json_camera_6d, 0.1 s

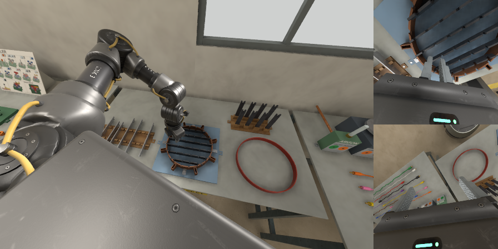R 596 135 190, 0 60 80, -87 -40 30, 110. L -59 74 696, 0 60 80, 58 65 -48, 18. Base. Head 30 53. Camera 693, 0 -60 -80
{"right": {"position": [0.596, 0.135, 0.190], "rotation": [-0.500, 0.691, -0.521, -0.866, -0.400, 0.301], "gripper": 0.110}, "left": {"position": [-0.059, 0.074, 0.696], "rotation": [0.814, -0.464, 0.349, 0.581, 0.655, -0.484], "gripper": 0.018}, "base": [0.000, 0.000, 0.000], "head": [0.524, 0.925]}

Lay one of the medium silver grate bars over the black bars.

{"right": {"position": [0.596, 0.135, 0.190], "rotation": [-0.500, 0.692, -0.521, -0.866, -0.399, 0.301], "gripper": 0.110}, "left": {"position": [-0.076, 0.076, 0.695], "rotation": [0.695, -0.575, 0.432, 0.719, 0.560, -0.413], "gripper": 0.018}, "base": [0.000, 0.000, 0.000], "head": [0.524, 0.925]}
